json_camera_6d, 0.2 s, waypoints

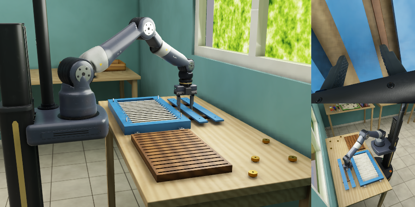R 154 21 1730, 0 97 25, 96 -7 26, 58. Base. Camera 448, 0 -97 -24
{"arm": {"position": [0.154, 0.021, 1.730], "rotation": [-0.270, -0.237, 0.933, 0.963, -0.067, 0.261], "gripper": 0.058}, "base": [0.000, 0.000, 0.000]}

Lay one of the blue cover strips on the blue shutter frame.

{"arm": {"position": [0.155, 0.023, 1.731], "rotation": [-0.269, -0.236, 0.934, 0.963, -0.078, 0.258], "gripper": 0.058}, "base": [0.000, 0.000, 0.000]}
